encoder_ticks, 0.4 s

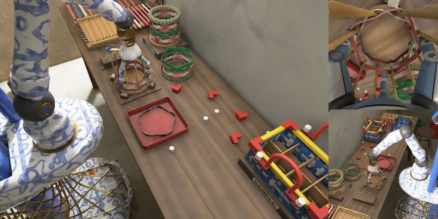R joints -29 22 -6 114 0 44 -1, 440 154 78, 2 -4 -100, 91 41 0, 136, tips 0 -79 146, 74 45 143, -53 33 147. Torso joints 475. Base. Camera 195 -593 757, 29 56 -77, 88 -48 -1
1717,2293,1974,3350,2045,2547,2039,136,0,-79,146,74,45,143,-53,33,147,475,0,0,2048

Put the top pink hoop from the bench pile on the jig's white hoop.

1740,2308,1987,3361,2074,2514,2008,121,0,-30,148,15,9,145,0,1,131,475,0,0,2048
